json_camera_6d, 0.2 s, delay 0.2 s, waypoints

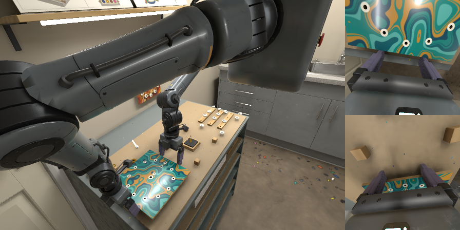R -9 203 806, -4 92 40, 80 27 -54, 94. L -172 325 629, 17 76 62, 80 27 -54, 94. Base. Camera 633, -7 -85 -52
{"right": {"position": [-0.009, 0.203, 0.806], "rotation": [0.604, -0.296, 0.740, 0.796, 0.267, -0.543], "gripper": 0.094}, "left": {"position": [-0.172, 0.325, 0.629], "rotation": [0.581, -0.589, 0.561, 0.795, 0.267, -0.544], "gripper": 0.094}, "base": [0.000, 0.000, 0.000]}

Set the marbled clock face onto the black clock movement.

{"right": {"position": [-0.013, 0.196, 0.798], "rotation": [0.604, -0.292, 0.742, 0.796, 0.267, -0.543], "gripper": 0.094}, "left": {"position": [-0.168, 0.314, 0.626], "rotation": [0.582, -0.592, 0.557, 0.794, 0.268, -0.546], "gripper": 0.094}, "base": [0.000, 0.000, 0.000]}
